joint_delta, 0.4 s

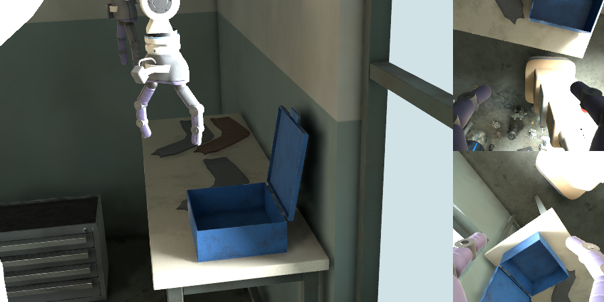R joints 132 1 -126 82 -62 46 38, 425 -119 348, 0 -1 -100, -65 76 -1, 91, tips 0 -56 146, 0 51 147. L joints 141 14 -129 84 -73 48 -116, 428 225 412, 3 1 -100, 7 -100 0, 91, tips 0 56 146, 0 -51 147. Torso joints 566. Base. Camera 179 -1171 700, 30 89 -34, 94 -33 -4

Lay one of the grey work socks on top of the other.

R493510487605590438269470t500512500i500481500 L434579521601547371593472t500488500i500519500
